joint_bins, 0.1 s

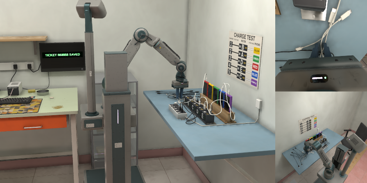R joints 69 29 -28 108 24 50 61, 72 -477 21, 8 2 -100, -16 99 0, 17. Torso joints 410. Base. Camera -2159 248 670, 95 -18 -25, -19 -98 0

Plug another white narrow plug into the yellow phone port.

128 128 128 128 128 128 128 39 128 128 128 128
